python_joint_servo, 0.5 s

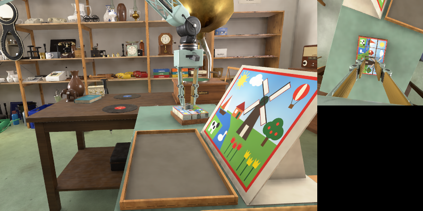R joints -22 58 71 -1 52 102, 928 357 90, 0 -2 -100, -98 -19 0, 39. Torso joints 152. Camera 760 -625 307, 2 97 -24, 100 -3 -3
arm.servo_j([-0.383, 1.010, 1.238, -0.018, 0.900, 1.774])
arm.gripper.move(0.039)
torso.move(0.152)

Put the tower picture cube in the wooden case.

arm.servo_j([-0.383, 1.021, 1.243, -0.018, 0.883, 1.774])
arm.gripper.move(0.030)
